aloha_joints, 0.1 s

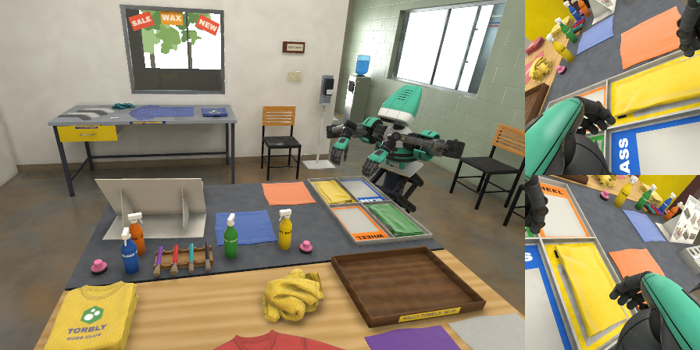R joints 104 27 -65 88 62 -86 47, 634 -38 154, -1 6 -100, 99 17 0, 72, tips 15 4 125, 21 90 125, 4 90 125, -13 91 122, -28 92 108. L joints 129 47 -98 95 85 -68 44, 630 154 153, -2 -7 -100, -99 13 1, 71, tips 15 -4 124, 21 -90 126, 4 -90 125, -13 -91 122, -28 -92 108. Torso joints 133. Base. Camera 2085 957 806, -59 -70 -41, -77 63 4
[2.245, 0.820, -1.709, 1.650, 1.479, -1.181, 0.769, 0.74, 0.015, -0.004, 0.124, 0.021, -0.090, 0.126, 0.004, -0.090, 0.125, -0.013, -0.091, 0.122, -0.028, -0.092, 0.108, 1.812, 0.475, -1.141, 1.542, 1.077, -1.500, 0.821, 0.75, 0.015, 0.004, 0.125, 0.021, 0.090, 0.125, 0.004, 0.090, 0.125, -0.013, 0.091, 0.122, -0.028, 0.092, 0.108, 0.133, 0.000, 0.000, 0.000]

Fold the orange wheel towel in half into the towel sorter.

[2.246, 0.818, -1.709, 1.650, 1.478, -1.182, 0.771, 0.75, 0.015, -0.004, 0.124, 0.021, -0.090, 0.126, 0.004, -0.090, 0.125, -0.013, -0.091, 0.122, -0.028, -0.092, 0.108, 1.812, 0.478, -1.140, 1.545, 1.077, -1.499, 0.821, 0.75, 0.015, 0.004, 0.124, 0.021, 0.091, 0.125, 0.004, 0.090, 0.125, -0.013, 0.091, 0.122, -0.028, 0.092, 0.108, 0.133, 0.009, -0.050, 0.073]
